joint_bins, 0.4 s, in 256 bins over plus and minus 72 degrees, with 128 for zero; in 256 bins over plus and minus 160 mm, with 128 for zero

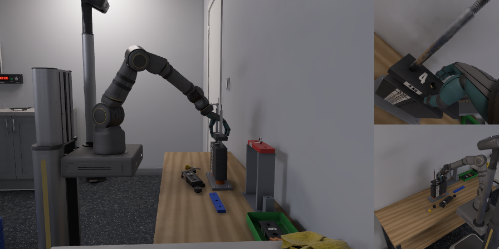R joints 26 25 49 109 -66 33 71, 535 109 223, 1 0 -100, 100 -9 1, 43, tips 12 13 104, 19 67 105, 5 71 105. Torso joints 528. Base. Camera 351 -1188 438, 3 99 -13, 100 -3 0

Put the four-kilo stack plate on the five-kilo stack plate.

121 133 120 130 116 124 140 138 124 93 142 130 148 133 128 149 135 128 128 128 128
